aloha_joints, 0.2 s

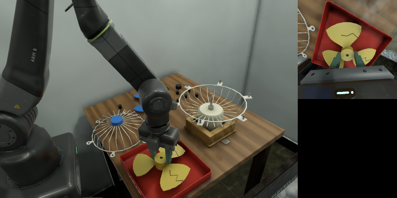R joints 8 41 108 0 31 -50, 434 -115 65, 0 0 -100, 67 -74 0, 41. Torso joints 450. Camera 308 -524 571, 22 81 -55, 94 -33 -11
[0.131, 0.723, 1.889, 0.004, 0.533, -0.868, 0.38, 0.450]

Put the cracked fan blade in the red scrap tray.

[0.130, 0.769, 1.893, 0.004, 0.482, -0.867, 0.29, 0.450]
